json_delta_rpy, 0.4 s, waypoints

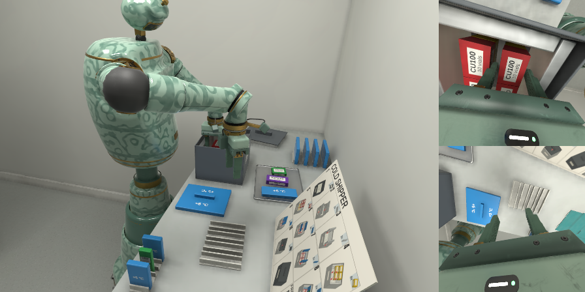R 397 -331 1092, 0 0 -100, 36 -93 0, 56. L 312 23 977, 1 0 -100, -99 15 -1, 57. Base. Camera 402 -1016 1498, -6 90 -44, 100 8 2

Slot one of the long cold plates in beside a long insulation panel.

{"right": {"position": {"x": 0.1, "y": 0.1, "z": 0.0}}, "left": {"position": {"x": 1.6, "y": 5.4, "z": 62.2}, "rotation": {"roll": 0.0, "pitch": -0.1, "yaw": 0.7}}}
